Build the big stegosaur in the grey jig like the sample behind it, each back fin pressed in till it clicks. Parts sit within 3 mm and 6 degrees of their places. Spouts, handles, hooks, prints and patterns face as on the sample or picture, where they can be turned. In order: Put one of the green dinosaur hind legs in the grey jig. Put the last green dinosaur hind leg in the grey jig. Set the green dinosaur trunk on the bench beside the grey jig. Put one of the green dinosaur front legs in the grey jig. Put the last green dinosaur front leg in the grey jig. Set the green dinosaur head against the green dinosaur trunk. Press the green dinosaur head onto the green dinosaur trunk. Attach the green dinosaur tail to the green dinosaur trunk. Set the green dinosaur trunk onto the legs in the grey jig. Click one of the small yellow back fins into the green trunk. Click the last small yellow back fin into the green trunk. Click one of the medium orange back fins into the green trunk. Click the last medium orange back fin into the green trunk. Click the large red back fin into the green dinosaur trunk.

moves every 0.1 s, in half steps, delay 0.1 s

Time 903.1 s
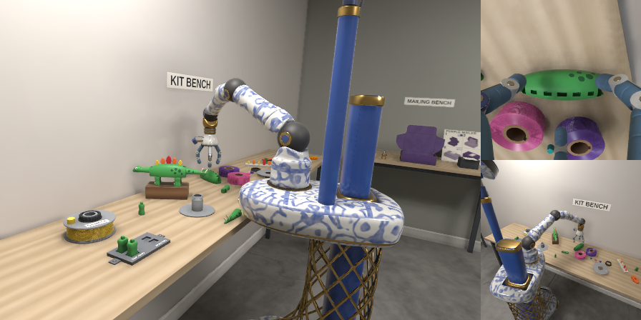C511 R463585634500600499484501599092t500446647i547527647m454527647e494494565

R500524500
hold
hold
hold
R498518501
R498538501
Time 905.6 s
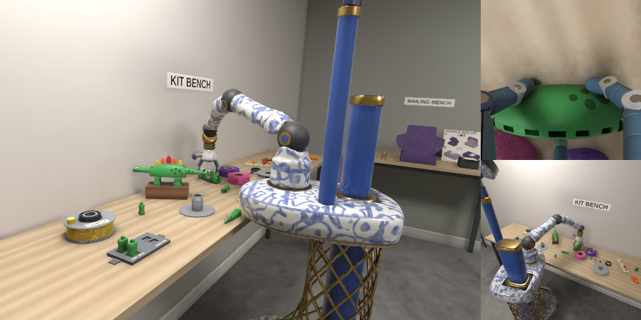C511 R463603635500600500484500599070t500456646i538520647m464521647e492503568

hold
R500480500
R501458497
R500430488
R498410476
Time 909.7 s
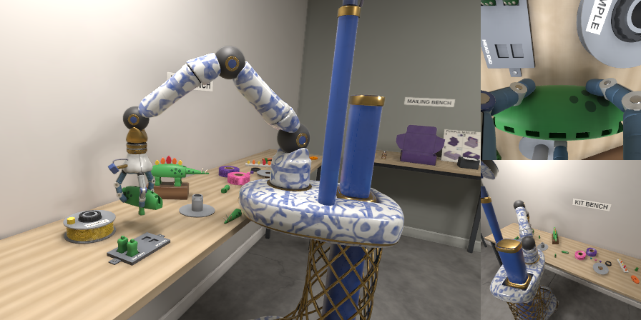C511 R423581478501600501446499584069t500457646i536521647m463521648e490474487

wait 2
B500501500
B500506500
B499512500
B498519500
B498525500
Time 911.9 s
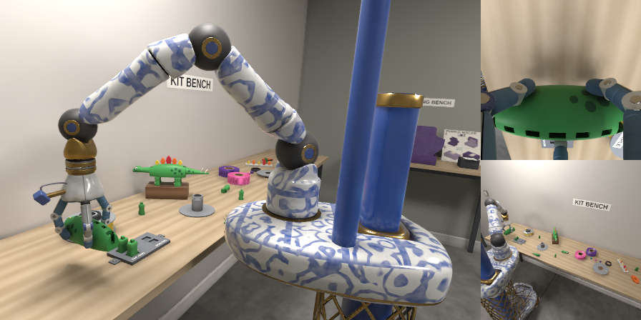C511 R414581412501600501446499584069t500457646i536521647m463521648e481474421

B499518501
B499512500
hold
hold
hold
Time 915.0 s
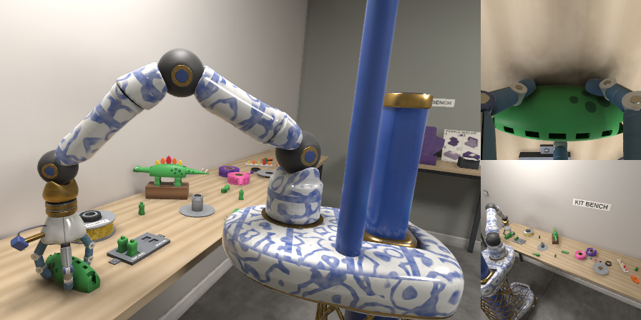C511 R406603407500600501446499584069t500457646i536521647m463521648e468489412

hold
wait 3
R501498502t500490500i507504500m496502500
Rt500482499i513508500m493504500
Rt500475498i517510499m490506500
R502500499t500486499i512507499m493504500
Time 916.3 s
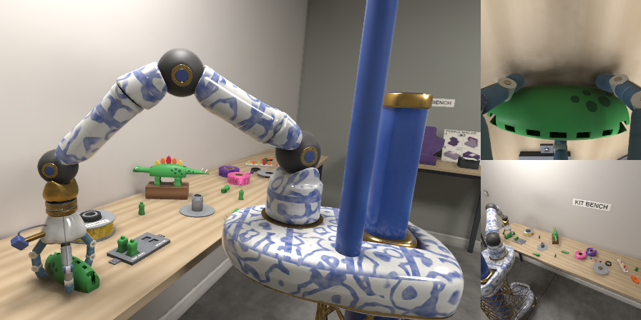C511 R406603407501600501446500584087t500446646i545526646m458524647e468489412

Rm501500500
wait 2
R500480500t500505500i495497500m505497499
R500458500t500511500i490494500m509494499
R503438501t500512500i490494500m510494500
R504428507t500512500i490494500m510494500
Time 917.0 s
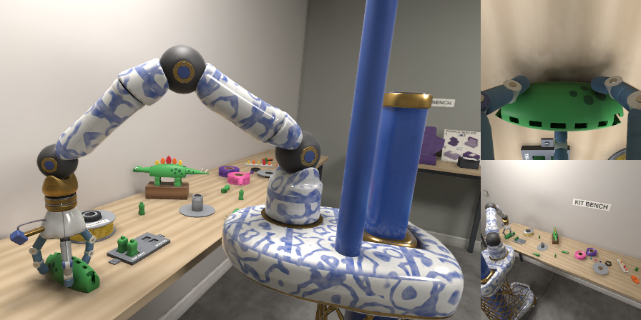C511 R406598407500600501446499584076t500452646i540524646m463522646e470487413

R516434528500498500500t500512500i490494500m510495500
R532448551500494500500t500512500i490494500m510494500
R547464577500492500500t500512500i490494500m504498500
R559478595502492499500t500507500i496498500m504498500
R565490605502492499500t500505500i496497500m503498500
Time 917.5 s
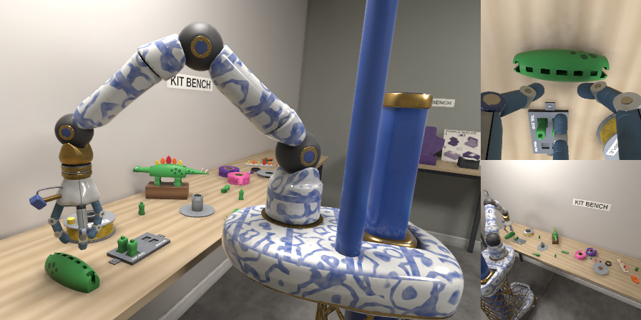C511 R412583417500600501443499582042t500470646i526515647m476514646e478473419

R567494609501490497500t500503499i496497499m505497499
R567496609499490498500t500512495i484491493m516491493
R567498609500490500500t500501500i498499500m502499500
R568498611502490499500t500508498i490494496m510494496
R567496609501490497500t500495503i507504504m493504504
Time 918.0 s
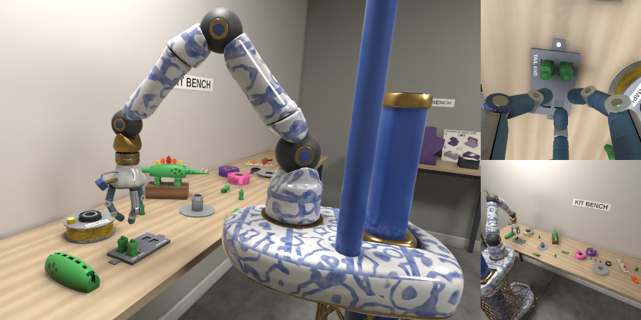C511 R432582448499600501435499576020t500480644i515509644m486508644e489462436

R567496609501490497500
R567496609502490499500i507504503
R567498609502490499500
R567498609500490500500m498501500
R567498609499490498500
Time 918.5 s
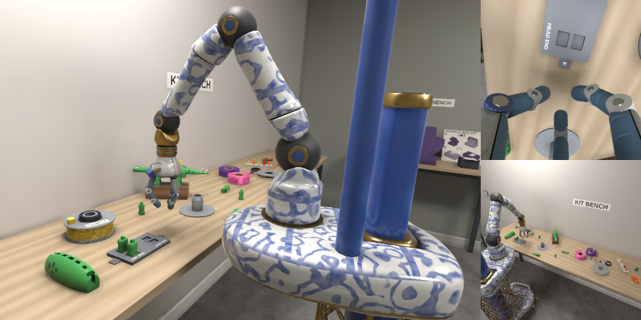C511 R449581475499600501428499570031t500477647i520512647m480511647e496458447

R567496609501490497500
R566496607502490499500
R566498607502490499500
R567498609500490500500
R567498609500490500500
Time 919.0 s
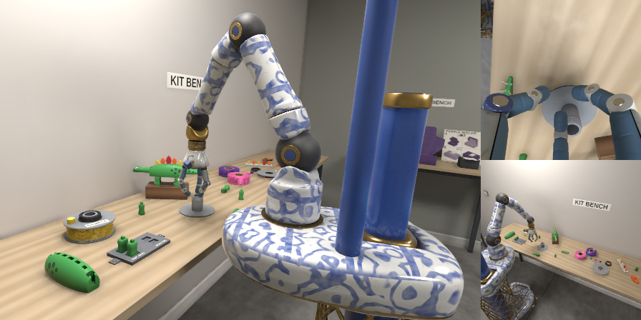C511 R467580504500600500422499563032t500476647i521512647m479512647e502458461

R566498610502490499500
R567498609502490499500
R567498609502490499500
R567498609502490499500
R566500607500490500500
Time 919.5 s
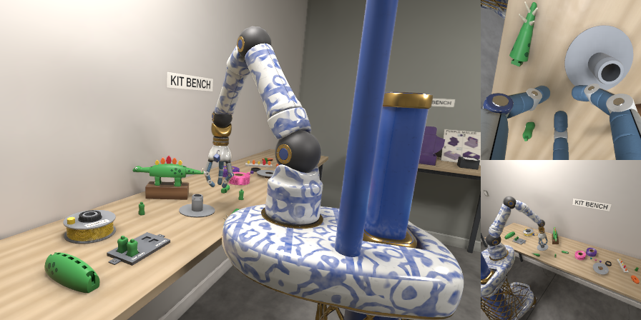C511 R485580533500600500417500555032t500476647i521512647m479512647e508463477

R563502602501492502500
R558506593503492501500
R550512582502492499500
R537522560
R523532535502498499500
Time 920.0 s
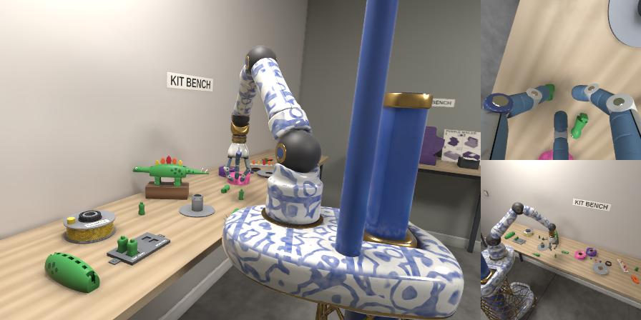C511 R503582561500600499412500548032t500476647i521512647m479512647e515475496

R509536516503498501500
R500534504
R500522500
hold
hold
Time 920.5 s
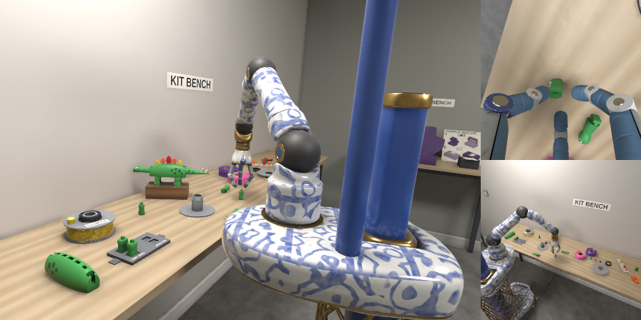C511 R505589564499600500412499547032t500476647i521512647m479512647e515479499

R499500498
hold
hold
hold
R499500498
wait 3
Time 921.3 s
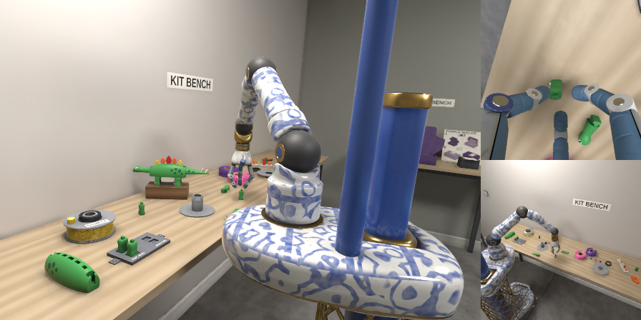C511 R504589564499600500412499547032t500476647i521512647m479512647e515479499

R506510506500498500500
R511524512499496498500
R509538508
R502542503500498500500
R500538500
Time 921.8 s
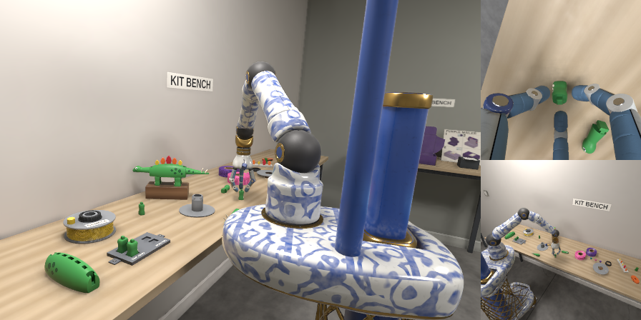C511 R506597566500600500411500545032t500476647i521512647m479512647e515483503

R500528500
R500514500
hold
hold
Rt500503500i497499500m502499500
Rt500505500i495497500m504498500
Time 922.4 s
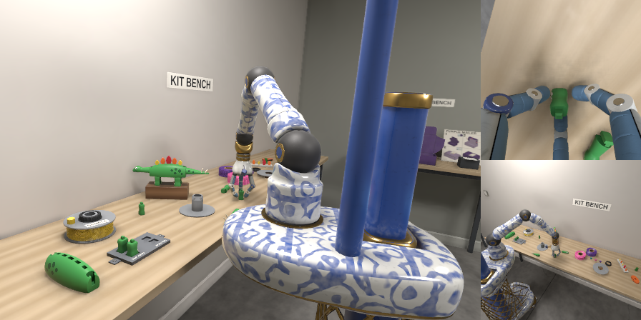C511 R506600566500600500411500545031t500477647i521512647m479512647e514486504

Rt500505500
Rt500505500i495497500m504498500
Rt500505500i495497500m504497500
Rt500505500i495497500m504497500
Rt500505500i495497500m505497500
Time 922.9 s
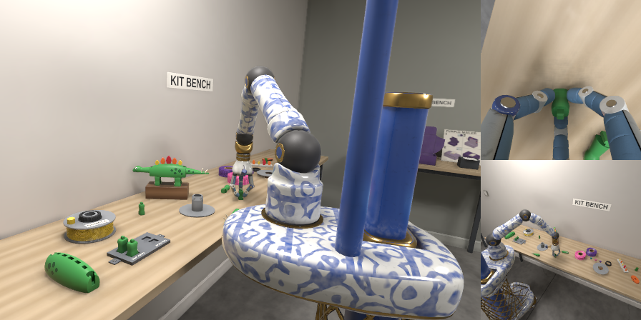C511 R506600566500600500411500545018t500484647i514508647m484509647e514486504

Rt500503499i496498498m504498498
Rt500509495i489493493m512493493
Rt500514492i481489488m519489488
Ri482490489m518489489
Rt500511495i486493492m514491492
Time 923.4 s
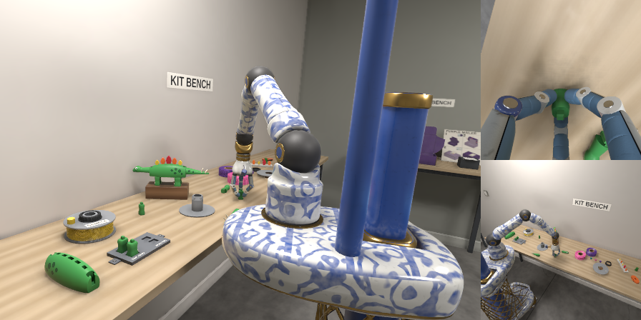C511 R506600566500600500411500545014t500486646i512507646m486509646e514486504

hold
hold
hold
hold
R500480500
R499458498
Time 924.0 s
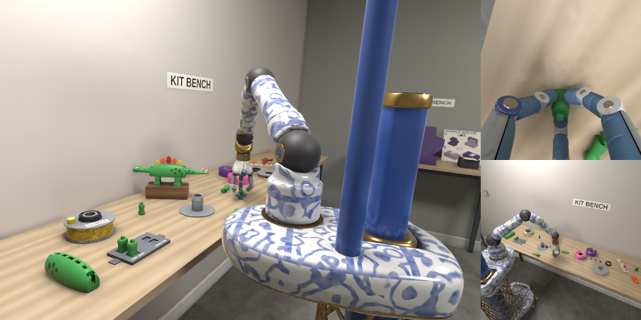C511 R506600566500600500411500545014t500485646i512507646m485508647e514486504

R494432490500496500500e495460468
R484416477500492500500
R469422453500488500500t500512494i485493491m515491491
R456442431500482500500t500513493i483492490m517490490
R443466413500474500500t500515492i481491488m519489488
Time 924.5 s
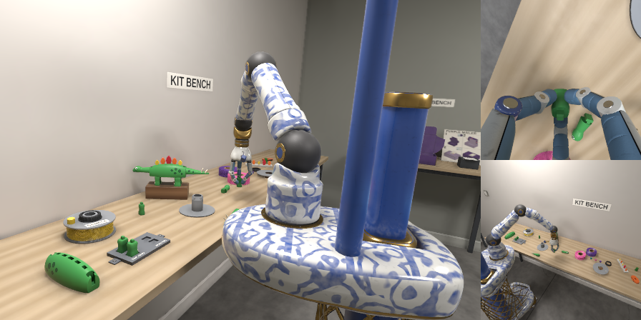C511 R503583560500600501408499540014t500485646i512507646m485508647e514474495

R435486399500470500500i481490488m520488487
R432496394500470500500
R431498392498470501500t500513493i484492490m517490489
R430500390498470501500t500514492i482491488m519489488
R431500392499470498500t500513493i484492490m517490489
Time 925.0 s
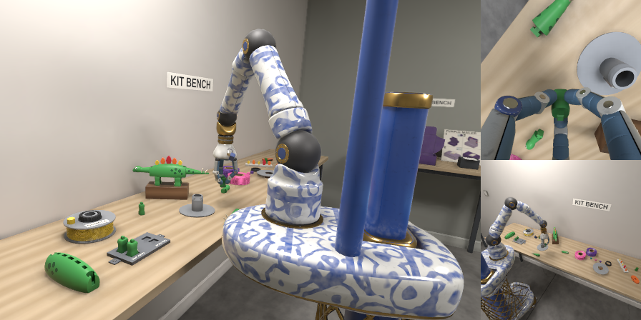C511 R485579534499600501401499515014t500486646i512507646m485508646e511462478

R431500392499468498500t500514493i482491489m519488488
R429500393498468501500t500512494i484492491m517489490
R431498392498470501500t500511495i486493492m515490491
R431498392500470500500
R431500392500470500500t500510495i487494493m515491492
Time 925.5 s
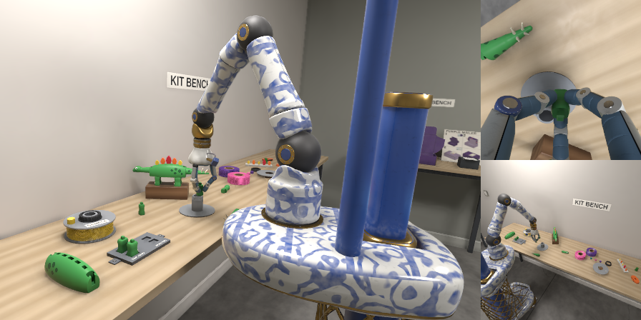C511 R465579502499600502401499484014t500486646i512507646m485508646e505457462

R431500392498470501500
R429500393498470501500
R430500395500470500500
R435506399500470500500t500512493i485493491m517490490
R441512405498472501500t500511495i487494493m515491492
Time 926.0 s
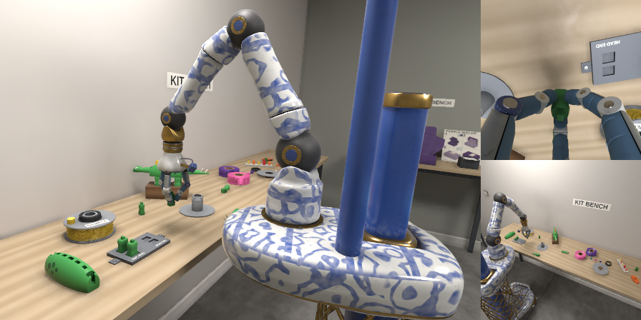C511 R446579474499600502410500457014t500486646i512507646m485508646e498458453

R452524424499478503500
R464536445501484502500t500512494i485492491m517490490
R480540470t500511494i486493492m516491491
R494536490498498501500t500510495i487494493m515491492
R500522500
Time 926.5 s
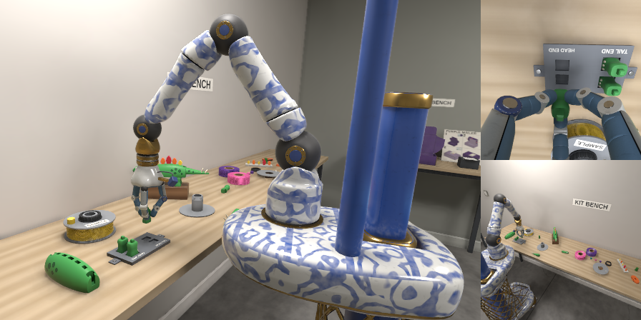C511 R436587458499600502417500444014t500486646i512507646m485508646e488464450

hold
hold
hold
hold
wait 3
R501512502500496500500
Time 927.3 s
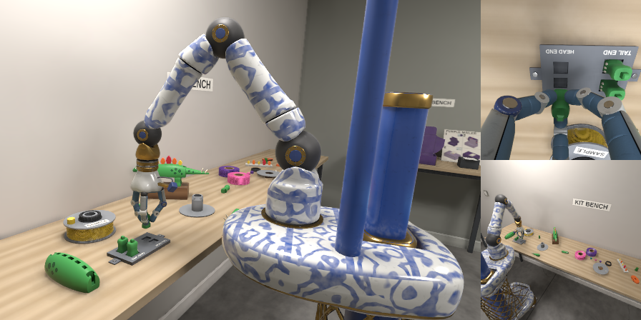C511 R436589459498600502417499444014t500486646i512507646m485508646e488464450

R501524502501494502500
R503530501
R502526499502498499500
R502516499
hold
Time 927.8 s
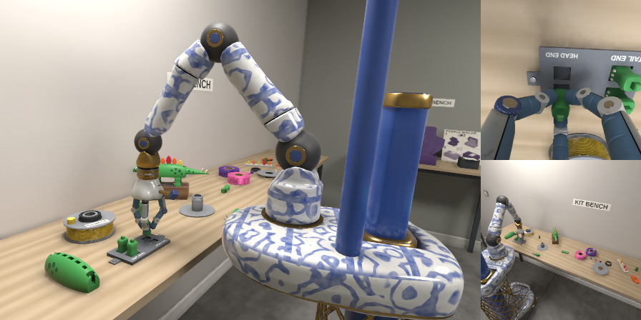C511 R436595459498600502419500441014t500486646i512507646m485508646e485467451

Rt499510495m516492491
hold
hold
R500504500
R501508502
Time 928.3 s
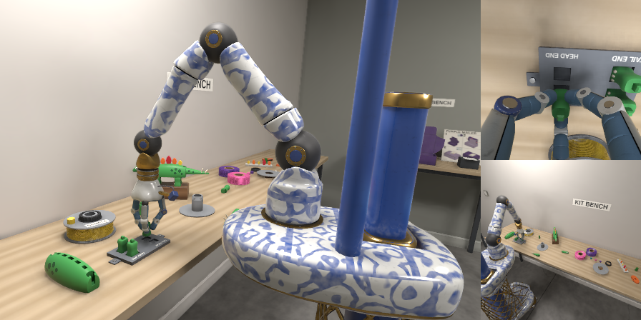C511 R436596459498600503419500441014t500486646i512507646m485509646e484467451

R499512503
R500512500
R500510500
R500510500
R500510500
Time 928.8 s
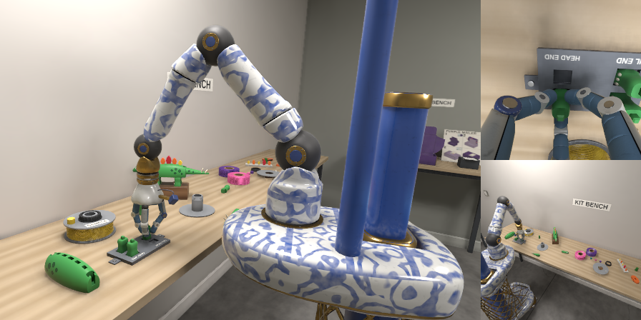C511 R436599459498600503419500441014t500486646i512507646m485509646e482469451

R500512500t499511495i486493492m516490490
Rt499511495i483491491m518489489
Rt499512494i483491490m519488488
Rt499514493i481490489m521488487
Rt499514493
Rt500498498i499500498m503498497
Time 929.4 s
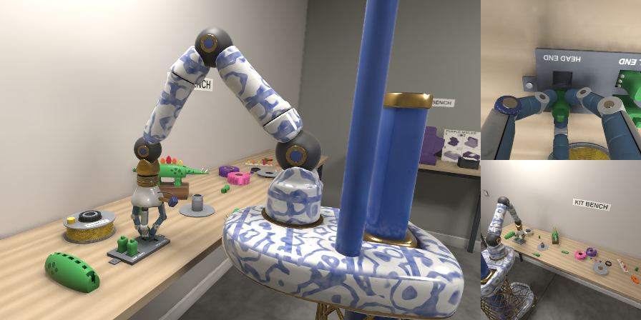C511 R436600459498600503419500441014t500486646i512507646m486508646e481470451

Rt500495498i504503499m496502499
Rt500494498
Rt500494498i504503499m496503499
Rt500491501i505503499m495503500
Rt500493502i507504501m494503501
